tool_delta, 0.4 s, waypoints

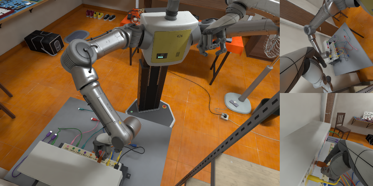R -148 750 244, -13 91 -40, -93 3 37, 3, tips 16 37 134, 17 62 135, 7 49 67, -11 47 60. L 300 355 512, 11 86 -49, 99 -8 9, 17, tips 16 -28 123, 17 -74 124, 7 -47 80, -11 -44 71. Base. Camera 923, 3 76 65, 100 -4 0

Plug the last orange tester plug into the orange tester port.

R504499502500500500497t505542477i509458474m500499500r500499500 L500500500500500500501t500501500i500500500m500500500r500500500 B500500500
